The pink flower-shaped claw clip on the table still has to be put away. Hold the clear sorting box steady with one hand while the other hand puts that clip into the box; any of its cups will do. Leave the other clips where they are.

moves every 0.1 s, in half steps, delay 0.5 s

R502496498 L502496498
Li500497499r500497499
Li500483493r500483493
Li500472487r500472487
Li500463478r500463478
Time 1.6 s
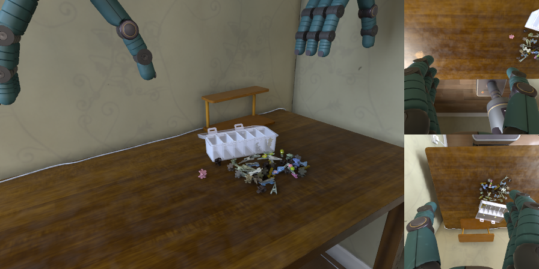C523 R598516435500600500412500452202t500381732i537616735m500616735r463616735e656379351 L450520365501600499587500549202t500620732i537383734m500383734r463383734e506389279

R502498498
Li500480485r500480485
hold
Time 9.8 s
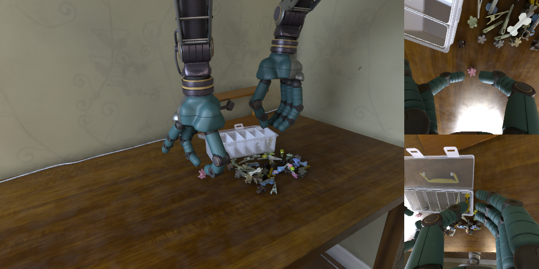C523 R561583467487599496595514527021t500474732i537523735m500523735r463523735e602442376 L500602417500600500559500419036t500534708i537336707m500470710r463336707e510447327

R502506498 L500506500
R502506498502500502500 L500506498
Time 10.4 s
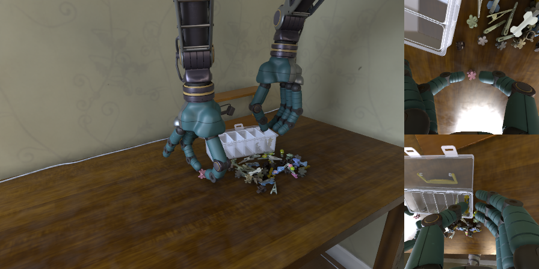C523 R561586468487599496595514527021t500474732i537523735m500523735r463523735e601445377 L500606417500600500559500419036t500534708i537336707m500470710r463336707e511450328

L500504498
L500496498
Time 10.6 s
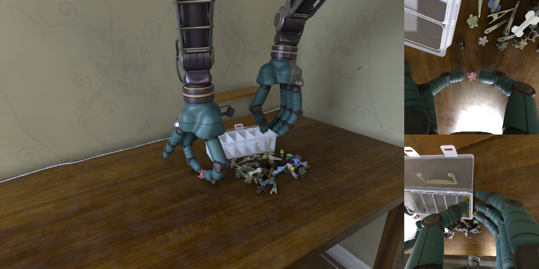C523 R561587468486599496595514527021t500474732i537523735m500523735r463523735e602445377 L500607417500600500559500419036t500534708i537336707m500470710r463336707e511450328

hold
hold
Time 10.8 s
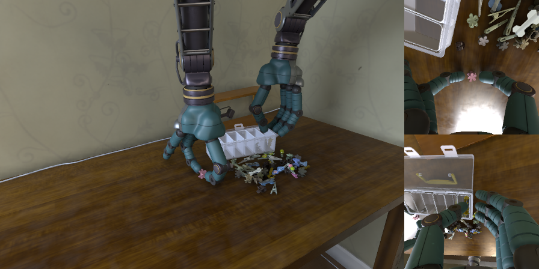C523 R561587468486599496595514527021t500474732i537523735m500523735r463523735e602444377 L500608417500600500559500419036t500534708i537336707m500470710r463336707e511451328

hold
hold
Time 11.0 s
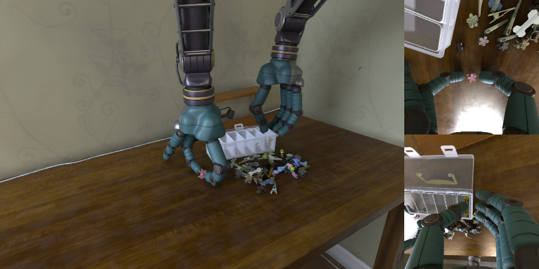C523 R561587468486599496595514527021t500474732i537523735m500523735r463523735e602444377 L500608417500600500559500419035t500533708i537336707m500470710r463336707e511452329

hold
R500500496t500503500i500496500m500496500r500496500 L500498496t500497500m500504500
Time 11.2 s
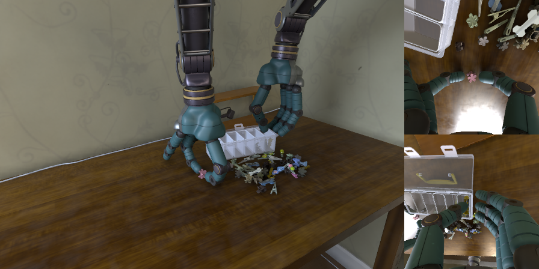C523 R561587468486599496595514527021t500474732i537523735m500523735r463523735e602444377 L500608417500600500559500419036t500533708i537336707m500470710r463336707e511451328

R498504496t500504500i500495500m500495500r500495500 Lt500496500m500505500
R498506496t500504500i500494500m500494500r500494500 L498498496t500496500m500505500
R498506498t500504500i500494500m500494500r500494500 Lt500496500m500505500
Rt500504500i500494500m500494500r500494500 Lm500505500
Rt500504501i500494500m500494500r500494500 Lt500497500m500505500
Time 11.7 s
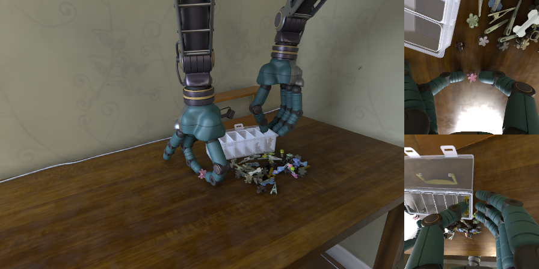C523 R561587468486599496595514527021t500474732i537523735m500523735r463523735e602444377 L500608417500600500559500419035t500533708i537336707m500470710r463336707e511451328

Rt500504501i500494500m500494500r500494500 Lt500497500m500505500
Rt500501499i500499499m500499499r500499499 Lt500501500m500501500
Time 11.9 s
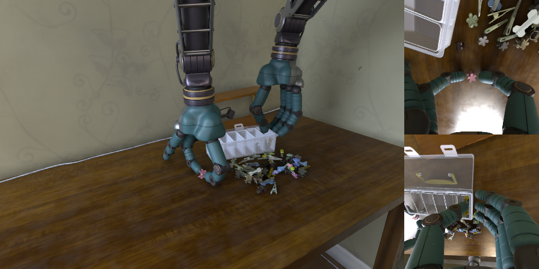C523 R561588467486599496595514527014t500477732i537520735m500519735r463519735e601445377 L500608417500600500559500419029t500531708i537336707m500473710r463336707e511451328

Rt500504497i500498498m500498498r500498498 Lt500499499i500503503m500503498r500503503
Lt500498499i500509508m500504498r500509508
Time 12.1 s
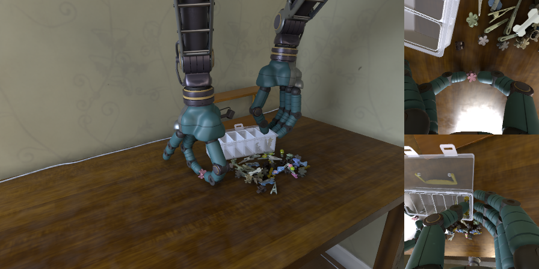C523 R561589467486599496595514527009t500479732i537517735m500516735r463516735e601446377 L500608417500600500559500419025t500529708i537336707m500476710r463336707e511451328

Rt500505498i500497499m500497499r500497499 Li500510508r500510508
Li500511509r500511509
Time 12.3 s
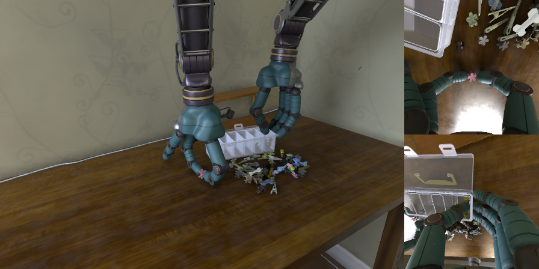C523 R561589467486599496595514527006t500480732i537514735m500514735r463514735e601446377 L500608417500600500559500419022t500528708i537336707m500478711r463336707e511451328

L502498498498500500500t500497500i500509507r500509507
L502498496i500510508m500504498r500510508
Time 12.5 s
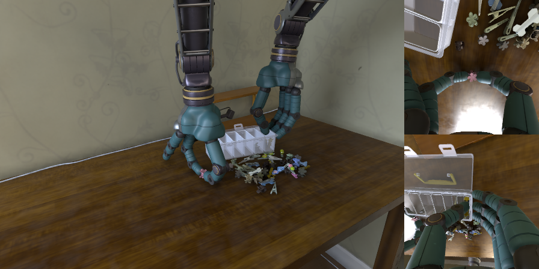C523 R561589467486599496595514527005t500480733i537513736m500513736r463513736e601446377 L500608417500600500559500419019t500527708i537336707m500480711r463336707e511451328

hold
Li500506505m500505498r500507505
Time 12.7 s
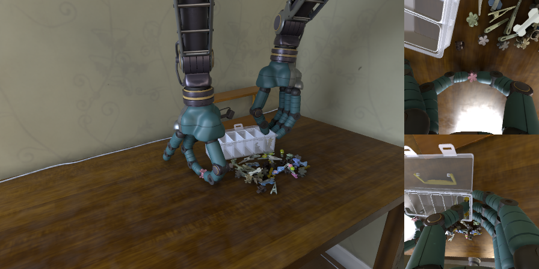C523 R561589467486599496595514527004t500480731i537513734m500513734r463513734e601446377 L500608417500600500559500419019t500527707i537339710m500480710r463339710e511451328

hold
R502498498 L502496496
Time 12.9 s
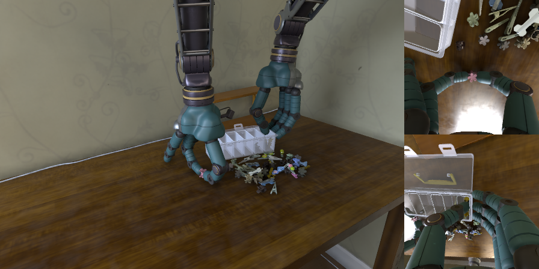C523 R561589467486599496595514527004t500481732i537513735m500513735r463513735e601446377 L500608417500600501559501419018t500527707i537345715m500480710r463345715e511451328

L502490496t500498499r500505504
R500498498 L502478496496494498500r500506504
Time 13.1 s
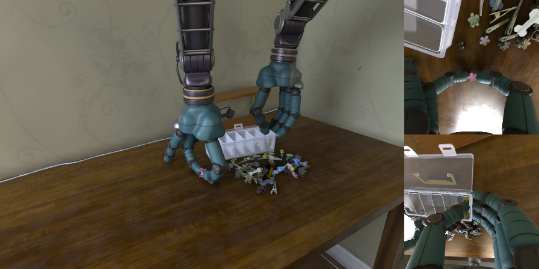C523 R561589467486599496595514527004t500480732i537513735m500513735r463513735e601446377 L500608417499600501559501419018t500526707i537347717m500480710r463347717e511451328

R500498498 L502464500496488498500
L504450506498478498500
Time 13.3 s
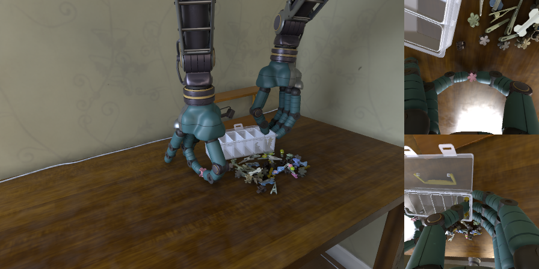C523 R561589467486599496595514527004t500480732i537513735m500513735r463513735e601446377 L500608417499600501559502419018t500526708i537350718m500480711r463350718e511450328

L505444510500468498500r500502501
R502498496 L505444512502462498500
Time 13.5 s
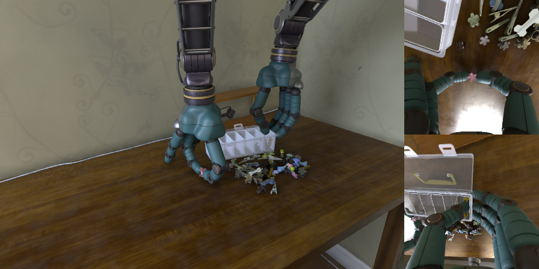C523 R561589467486599496595514527004t500480732i537513735m500513735r463513735e601446377 L500607417499600502559502419018t500526708i537353721m500480711r463352720e511449328

L507444519502462498500i500498498r500503501
L508448523500464498500r500503502
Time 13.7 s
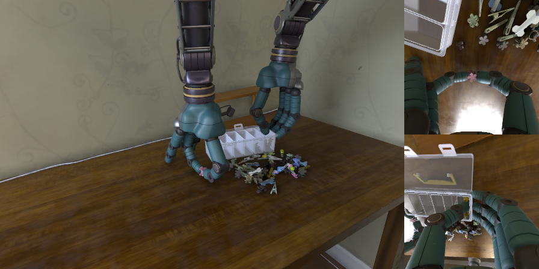C523 R561589467486599496595514527004t500481732i537513735m500513735r463513735e601446377 L500606417499600501560501420018t500526707i537355722m500480711r463355722e511448328

L510452529500464498500r500504502
L512454533502464500500r500505502
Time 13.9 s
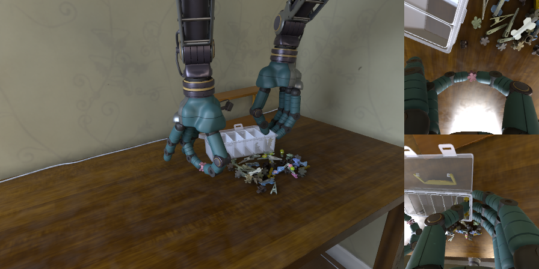C523 R561589467486599496595514527004t500481732i537513735m500513735r463513735e601446377 L500601417500600501566501425017t500526707i537356723m500480711r463357724e512446328

L511458535502464500500r500503501
L511462539502464500500r500504502
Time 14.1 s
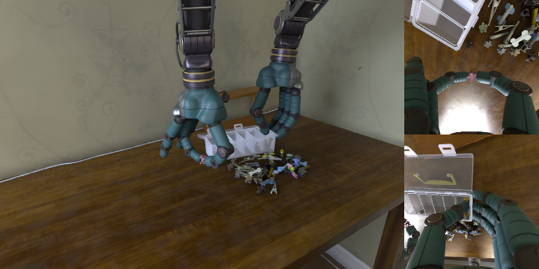C523 R561589467486599496595514527004t500481732i537513735m500513735r463513735e601446377 L501594419500600502578501437017t500526707i537357723m500480711r463359724e514440327

R500498498 L513468543502464498500
L515474547504464498500
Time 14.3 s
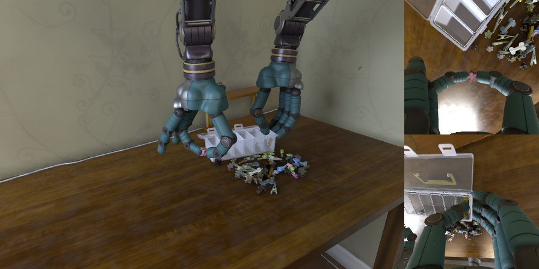C523 R561589467486599496595514527004t500481732i537513735m500513735r463513735e601446377 L501591421500600502584501446017t500526707i537360725m500480711r463361725e515439328

L515480547504464498500
L514488549504464500500
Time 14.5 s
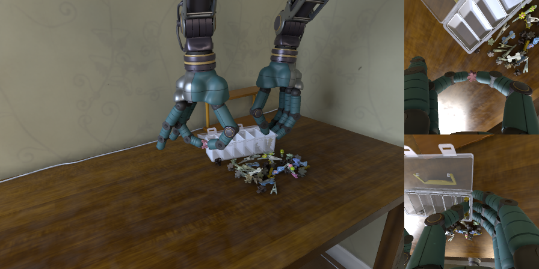C523 R561589467486599496595514527004t500481732i537513735m500513735r463513735e601446377 L502585426500600502592501461017t500526707i537362727m500480711r463365727e520438330

L516496549504464500500
L514506549504464500500
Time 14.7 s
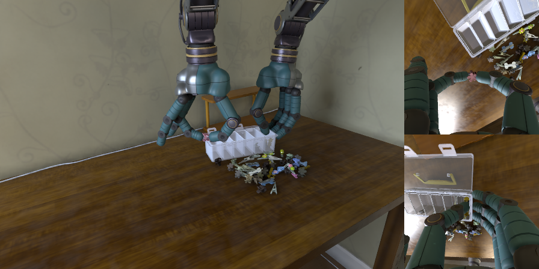C523 R561589467486599496595514527004t500481732i537513735m500513735r463513735e601446377 L504582430500600503597500474017t500526707i537362727m500480711r463366728e523439332

L513514545506466500500
L510524533506472500500
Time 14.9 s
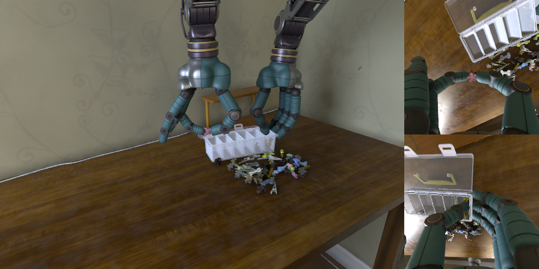C523 R561589467486599496595514527004t500481732i537513735m500513735r463513735e601446377 L505579436501600504599500487017t500526707i537362727m500480711r463368729e526442334

L507528521506480500500
L501522510504490500500
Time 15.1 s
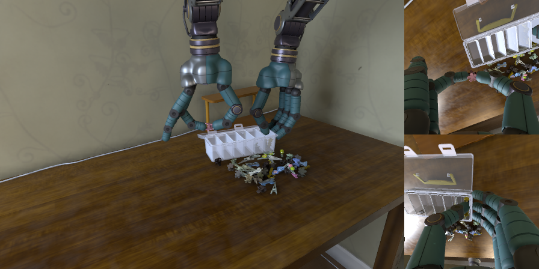C523 R561589467486599497595514527004t500481732i537513735m500513735r463513735e601446377 L507578441500600504600499501017t500526707i537362727m500480711r463368729e529447337

L500514502
hold
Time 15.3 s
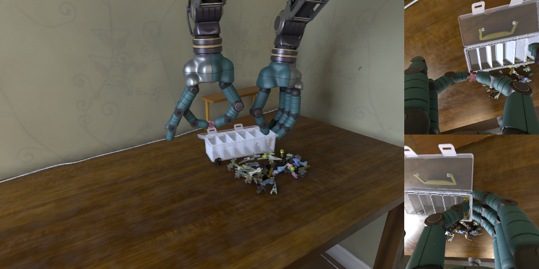C523 R561589467486599497595514527004t500481732i537513735m500513735r463513735e601446377 L508579445500600504599499512017t500526707i537362727m500480711r463368729e531450339

L500500496
hold
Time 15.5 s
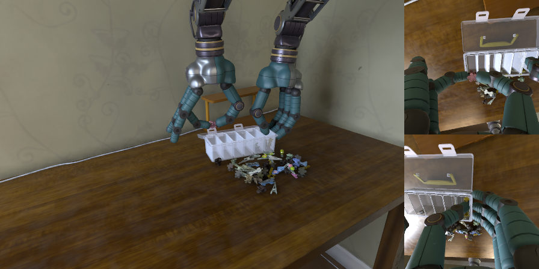C523 R561590467486599496595514527004t500481732i537513735m500513735r463513735e601446377 L509583450500600505597499525017t500526707i537362727m500480711r463368729e534459342

hold
hold
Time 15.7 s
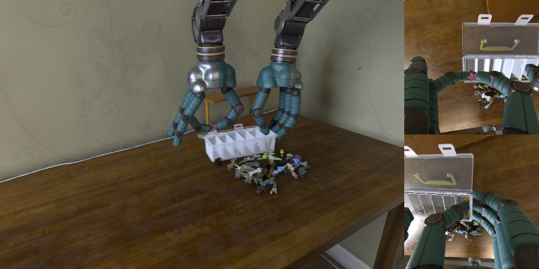C523 R561590467486599496595514527004t500481732i537513735m500513735r463513735e601446377 L509585451500600506596499527017t500526707i537362727m500480711r463368729e535461342

hold
L502496494
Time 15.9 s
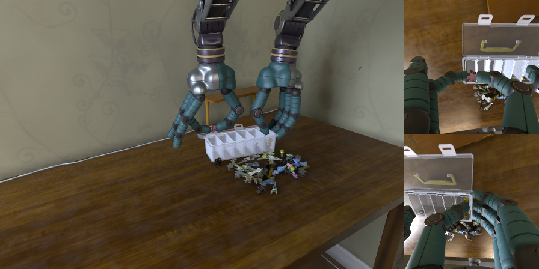C523 R561590467486599496595514527004t500481732i537513735m500513735r463513735e601446377 L509586451500600506596499527017t500526707i537362727m500480711r463368729e535461342

L503496492
hold
hold
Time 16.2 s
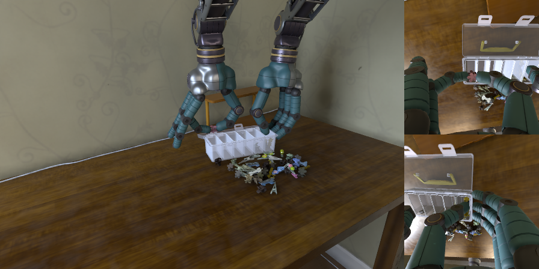C523 R561590467486599496595514527004t500481732i537513735m500513735r463513735e601446377 L509586451499600507596499527017t500526707i537362727m500480711r463368729e535461342

hold
hold
L500498494
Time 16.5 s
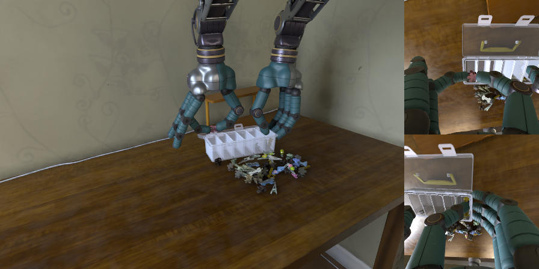C523 R561590467486599496595514527004t500481732i537513735m500513735r463513735e601446377 L509586451499600507596499527017t500526707i537362727m500480711r463368729e535460342

L499502492
L499504490t500498500m500506497r500501500
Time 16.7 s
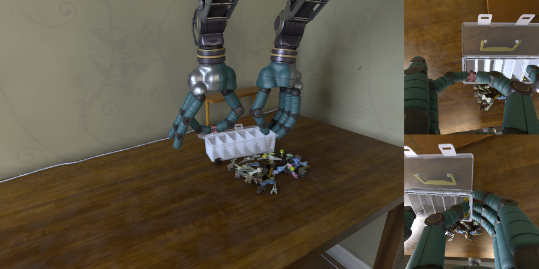C523 R561589467486599496595514527004t500481732i537513735m500513735r463513735e601446377 L509586451499600507596499527017t500526707i537362727m500480711r463368729e534460342

L499506490
L501506492500498500500
L501506492
